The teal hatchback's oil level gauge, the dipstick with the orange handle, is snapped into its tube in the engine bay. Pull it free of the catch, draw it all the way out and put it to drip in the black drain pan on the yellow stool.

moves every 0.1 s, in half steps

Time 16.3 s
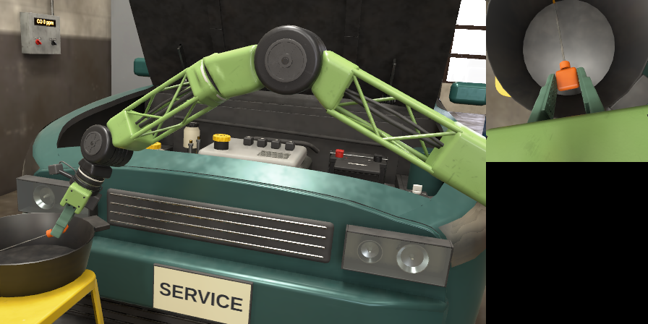C514 R398619497452588496491500600035e525507469

R508566501501500489500
R516556500502500475500
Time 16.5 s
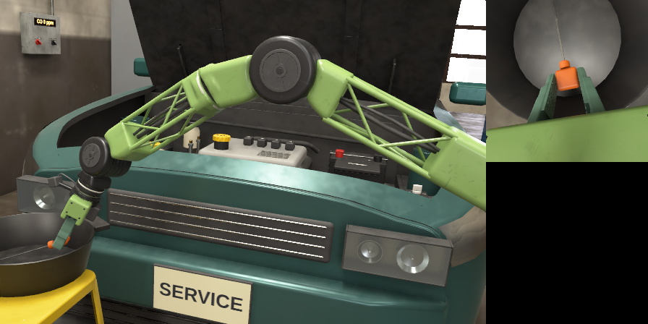C514 R399625497455589496491500600036e523511470

R518546500504500468500
R515542503504500468500
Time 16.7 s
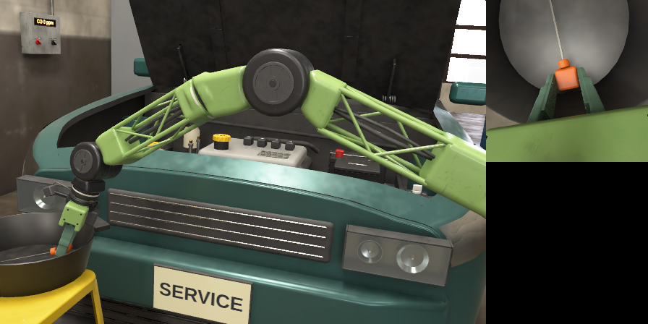C514 R401631497468595497491500600036e520517469

R513536502503500469500
R508530501502500472500
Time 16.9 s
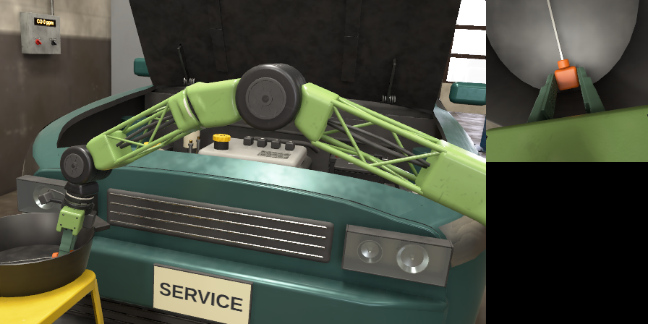C514 R402635497479598498491500600036e518524469

R507524499503500479500
R506518500501500486500
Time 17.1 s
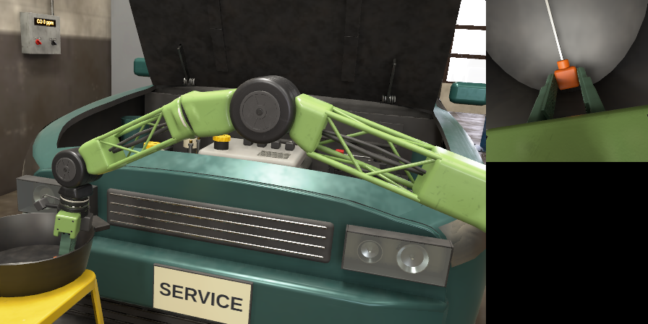C514 R403637497486599499491500600036e515530468

R503512500499500490500
R501508502500500494500
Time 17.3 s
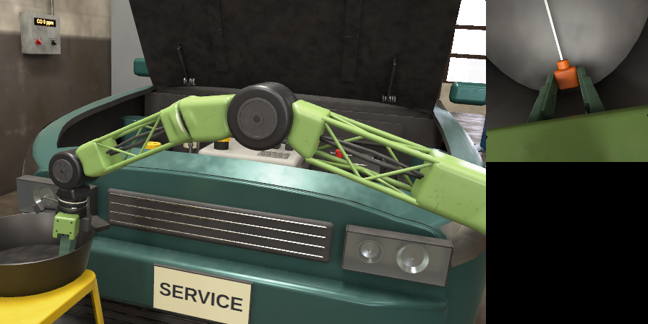C514 R403638497489599499491500600036e514534468

hold
hold
hold
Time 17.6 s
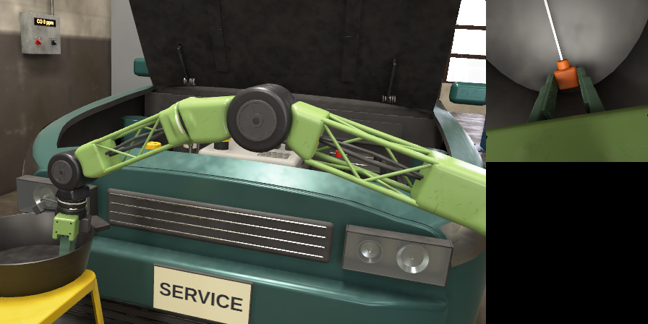C514 R403639497489599499491500600035e514535468

R500500500500500500519
hold
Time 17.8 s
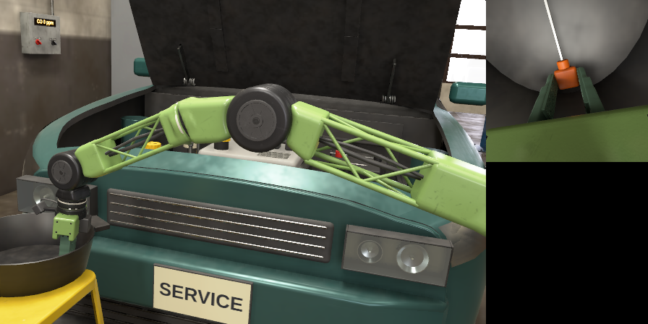C514 R403639497489599499491500600037e514535468

hold
hold
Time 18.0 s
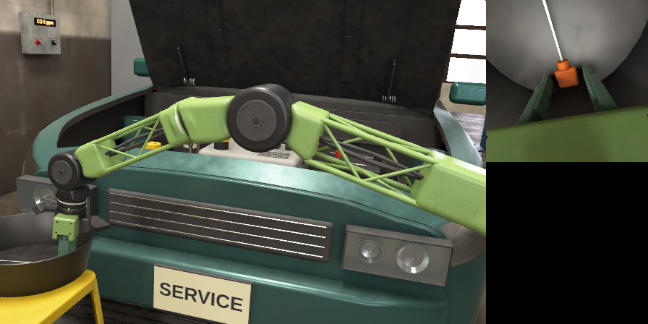C514 R403639497489599499491500600054e514535468

R500496500
R503478500
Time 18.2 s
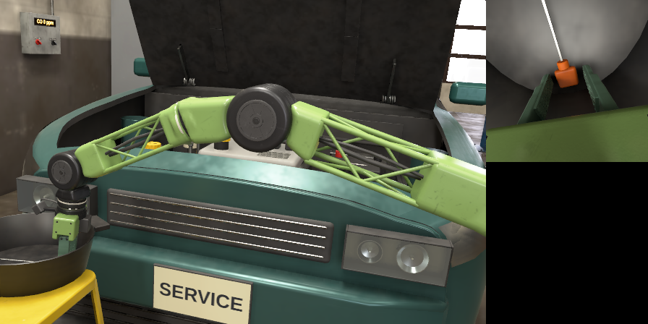C514 R403638497489599499491500600054e514534468

R506454500
R506430500500500506500
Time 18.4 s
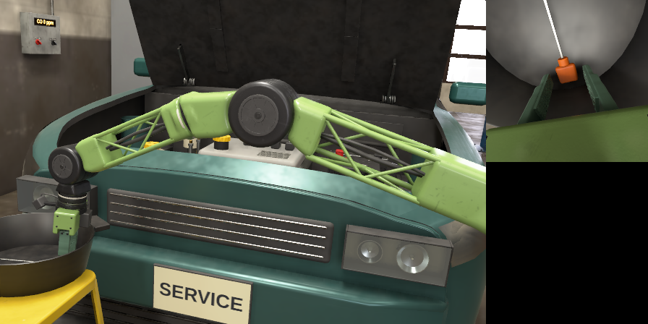C514 R403635497489599499491500600054e515531468

R506416500499500514536
R506408500497500524500
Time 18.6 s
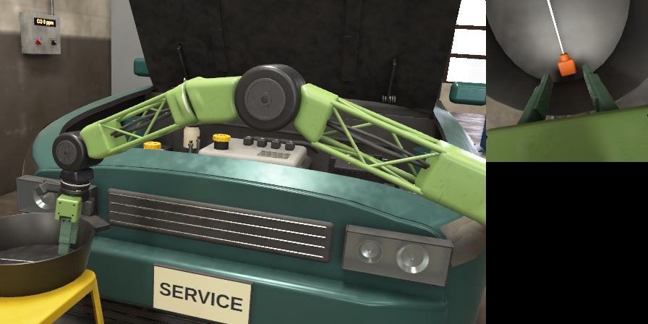C514 R404625498484599499491500600055e518522468

R506412500496500529500
R506418500496500532500
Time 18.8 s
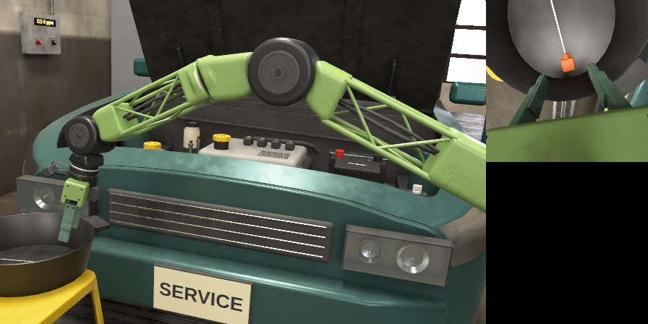C514 R405615498473596497491500600079e524509468

R507416499496500532500
R511422501498500528500
